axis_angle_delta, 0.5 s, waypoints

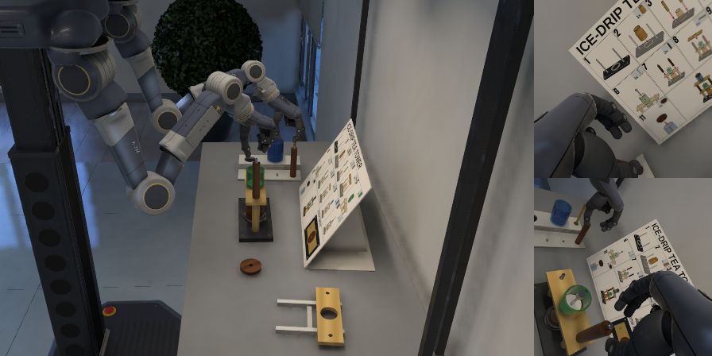R 445 -6 283, 0 -1 -100, 77 64 0, 35, tips 15 22 124, 23 72 126, 6 71 125, -10 40 66, -21 39 60. L 559 253 195, 0 -1 -100, -98 18 0, 35, tips 15 -22 125, 24 -72 125, 6 -72 125, -10 -40 66, -22 -39 59. Base. Camera 384 -1288 939, 6 86 -50, 100 -6 2

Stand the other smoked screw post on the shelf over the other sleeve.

right position: 0.1 -0.1 -0.5; rotation: 0.89 -0.35 -0.27 0.1; gripper: 3.5; thumb: 0.0 0.0 0.0; index: 0.0 0.0 0.0; middle: 0.0 0.0 0.0; ring: 0.0 0.0 0.0; little: 0.0 0.0 0.0
left position: 3.2 7.0 -4.0; rotation: 0.97 0.22 0.10 0.6; gripper: 3.5; thumb: 0.0 0.0 0.0; index: 0.0 0.0 0.0; middle: 0.0 0.0 0.0; ring: 0.0 0.0 -0.1; little: 0.1 0.0 0.0
base: 0.0 0.0 0.0
